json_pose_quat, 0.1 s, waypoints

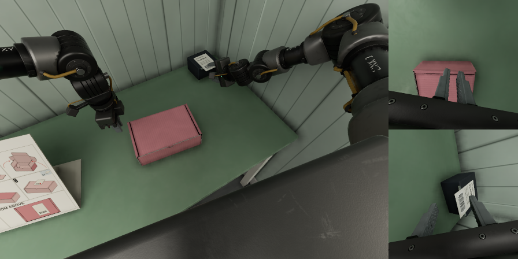R 716 -337 108, 80 17 -58, 56 13 82, 60. L 534 101 147, 0 0 -100, 98 -17 0, 14. Base. Head -20 58. Camera 115 -25 685, 50 -18 -85, -35 -94 0
{"right": {"position": [0.716, -0.337, 0.108], "rotation": [0.291, 0.555, 0.693, 0.356], "gripper": 0.060}, "left": {"position": [0.534, 0.101, 0.147], "rotation": [0.001, -0.766, -0.643, 0.000], "gripper": 0.014}, "base": [0.000, 0.000, 0.000], "head": [-0.354, 1.011]}

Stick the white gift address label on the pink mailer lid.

{"right": {"position": [0.729, -0.375, 0.090], "rotation": [0.290, 0.555, 0.692, 0.359]}, "left": {"position": [0.538, 0.102, 0.147], "rotation": [0.001, -0.758, -0.653, 0.001]}, "base": [0.000, 0.000, -0.001], "head": [-0.352, 1.011]}
